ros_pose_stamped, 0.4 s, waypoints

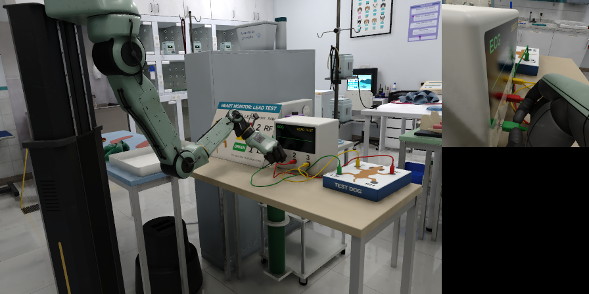R 553 394 43, 42 30 -86, 61 -79 2, 1, tips 21 42 128, 24 68 131, 8 54 76, -13 51 67. Base. Camera 447 -919 436, -10 97 -24, 99 9 -6
pose: {position: {x: 0.5525, y: 0.3944, z: 0.0428}, orientation: {x: -0.912, y: -0.311, z: -0.255, w: 0.075}}
gripper: {position: 0.0005}
thumb: {thumb_x: 0.0212, thumb_y: 0.0416, thumb_z: 0.1282}
index: {index_x: 0.0243, index_y: 0.0683, index_z: 0.1311}
middle: {middle_x: 0.0081, middle_y: 0.0541, middle_z: 0.0761}
ring: {ring_x: -0.0133, ring_y: 0.0509, ring_z: 0.0671}
base: {forward: 0.0000, left: 0.0000, turn_left: 0.000}

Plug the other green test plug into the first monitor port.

pose: {position: {x: 0.5600, y: 0.4028, z: 0.0432}, orientation: {x: -0.912, y: -0.312, z: -0.256, w: 0.076}}
gripper: {position: 0.0000}
thumb: {thumb_x: 0.0253, thumb_y: 0.0609, thumb_z: 0.1170}
index: {index_x: 0.0288, index_y: 0.0485, index_z: 0.1183}
middle: {middle_x: 0.0082, middle_y: 0.0538, middle_z: 0.0763}
ring: {ring_x: -0.0133, ring_y: 0.0509, ring_z: 0.0670}
